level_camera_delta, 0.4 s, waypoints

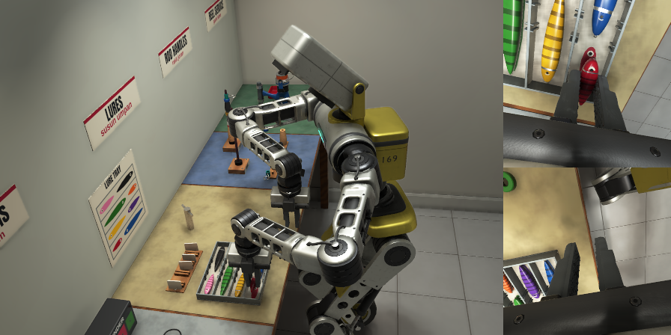R 33 943 1144, 0 100 1, 98 0 -20, 19. L -90 983 951, 0 100 0, 98 0 -18, 16. Base. Camera 1033, -5 54 84, 100 10 0

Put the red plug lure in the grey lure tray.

R500500500500500500500 L500502500500500500494 B500500500
